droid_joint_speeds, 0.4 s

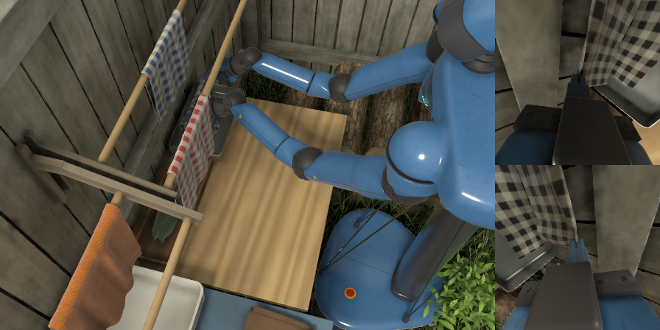R joints -1 38 62 7 -48 -99, 827 -183 151, 79 11 -61, 60 9 79, 2. L joints -23 42 55 -31 -53 -50, 800 11 151, 78 11 -61, -60 -8 -79, 2. Torso joints 667. Base. Camera 155 811 1423, 25 -47 -85, -91 -41 -5

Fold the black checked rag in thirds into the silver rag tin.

[-0.01, 0.22, -0.53, 0.02, 0.23, -0.03, 0.98, 0.05, 0.22, -0.55, -0.05, 0.26, 0.14, 0.98, 0.000, 0.000, 0.000, 0.000]
